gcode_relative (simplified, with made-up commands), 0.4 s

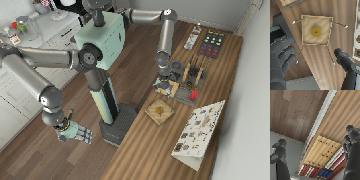R 201 -594 423, 1 0 -100, 91 41 1, 126, tips 0 -75 145, 23 74 147, 0 74 147, -23 74 147. L 483 -51 256, 1 2 -100, 89 -45 0, 89, tips 0 54 145, 23 -53 146, 0 -53 147, -23 -53 147. Base. Camera 630 -728 1188, -28 53 -80, 91 40 -6

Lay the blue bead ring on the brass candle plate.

T1 G91 G1 X0.3 Y0.6 Z0.2
T2 G91 G1 X-1.6 Y85.5 Z-21.6 A-0.2 B0.2 C-1.7 S103.1
T2 M100 (thumb) 0.0 2.2 0.1
T2 M100 (index) 0.0 -2.3 0.1
T2 M100 (middle) 0.0 -2.2 0.1
T2 M100 (ring) 0.0 -2.2 0.1
